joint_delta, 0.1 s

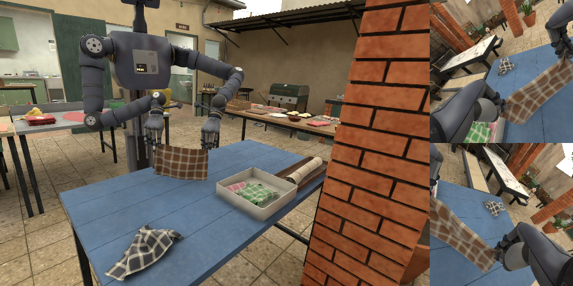R joints 13 10 -60 117 -27 -114 81, 380 -48 199, 7 -3 -100, 83 -55 7, 0, tips 15 36 124, 22 48 125, 4 45 124, -12 47 122, -27 86 110. L joints 67 49 -98 102 64 -28 15, 503 120 199, -2 -12 -99, -67 74 -7, 0, tips 13 -50 121, 21 -46 124, 1 -50 126, -13 -47 122, -27 -49 109. Torso joints 894. Base. Camera 1278 -371 529, -77 55 -32, 56 82 4

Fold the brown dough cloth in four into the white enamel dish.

R521502524494527513473500t504536480i497477487m501490494r500500500l499501500 L518488500481521488501500t507470481i497520488m504513493r500499500l500500500 B500500500
